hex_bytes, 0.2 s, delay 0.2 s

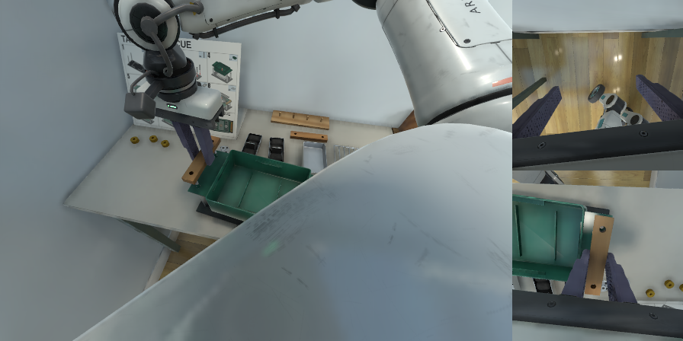R -125 327 269, -1 100 0, -95 -1 31, 27. L -516 280 -163, 0 100 0, 7 0 100, 128. Base. Head -36 55. Camera 1294, 0 82 57, 100 0 0

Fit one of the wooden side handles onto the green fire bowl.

7FD800873800800800FE8800800800800800800000800800800800800
